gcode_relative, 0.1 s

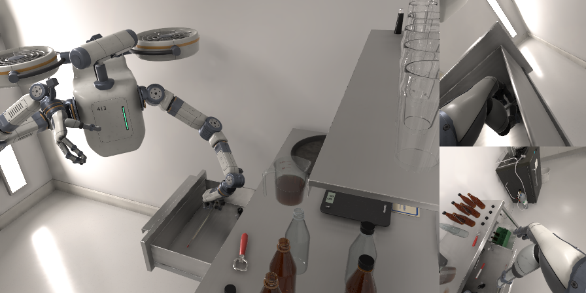R 405 -85 488, 25 79 -56, 77 -51 -38, 96, tips 15 -12 123, 21 106 124, 4 106 125, -13 107 122, -28 104 102. L 296 323 -3, -4 -4 -100, 68 73 -6, 0, tips 18 -35 105, 19 -55 107, 7 -44 72, -10 -40 64, -21 -39 58. Camera 1475 -11 1013, -82 27 -50, 34 94 -6

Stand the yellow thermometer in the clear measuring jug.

T2 G91 G1 X0.4 Y-0.3 Z4.0
T2 M100 (index) 0.0 1.2 -0.2
T2 M100 (middle) 0.0 -0.1 -1.1
T2 M100 (ring) 0.0 0.0 -1.3
